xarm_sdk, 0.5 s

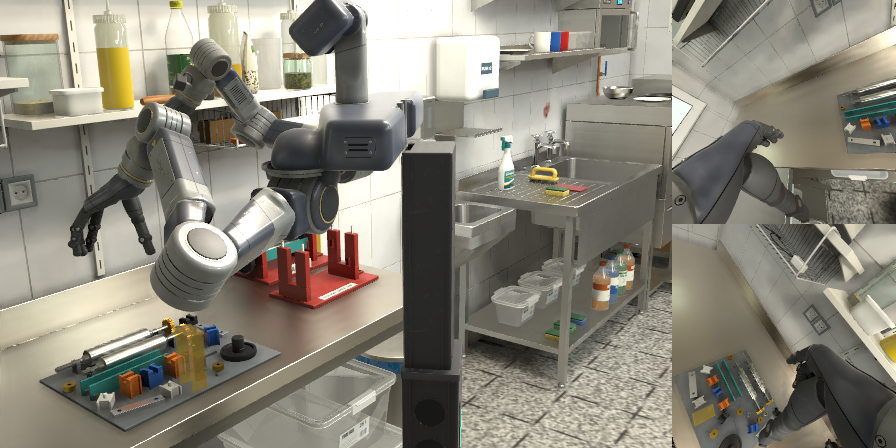R 466 -82 516, 0 0 -100, 100 0 0, 72, tips 15 -12 123, 16 105 124, 6 43 74, -10 40 66, -21 39 60. L 403 266 425, 0 0 -100, -100 0 0, 96, tips 15 12 123, 21 -106 124, 4 -106 125, -13 -107 122, -28 -104 102. Base. Camera -215 1330 768, 21 -94 -26, -98 -21 -3
right.set_servo_cartesian([465.5, -82.4, 516.1, -179.8, 0.2, 90.0])
right.set_gripper_position(635)
right.move_thumb(15.1, -12.3, 123.0)
right.move_index(15.6, 105.5, 123.8)
right.move_middle(5.9, 43.5, 74.2)
right.move_ring(-10.2, 40.1, 66.4)
right.move_little(-21.4, 39.3, 59.6)
left.set_servo_cartesian([403.1, 266.1, 424.6, 179.7, -0.2, -90.0])
left.set_gripper_position(850)
left.move_thumb(15.1, 12.0, 123.1)
left.move_index(21.1, -105.7, 124.2)
left.move_middle(4.0, -106.2, 125.3)
left.move_ring(-12.5, -106.9, 121.5)
left.move_little(-28.1, -104.4, 102.2)
base.move(0.0, 0.0, 0.0)

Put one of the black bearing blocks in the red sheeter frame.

right.set_servo_cartesian([462.7, -84.8, 517.2, -179.9, 0.1, 90.0])
right.set_gripper_position(634)
right.move_thumb(14.9, -12.0, 123.1)
right.move_index(15.7, 105.6, 124.2)
right.move_middle(5.9, 43.5, 74.0)
right.move_ring(-10.2, 40.1, 66.2)
right.move_little(-21.2, 39.4, 59.6)
left.set_servo_cartesian([400.1, 263.8, 426.0, 179.8, 0.0, -90.0])
base.move(15.6, 7.2, 0.9)
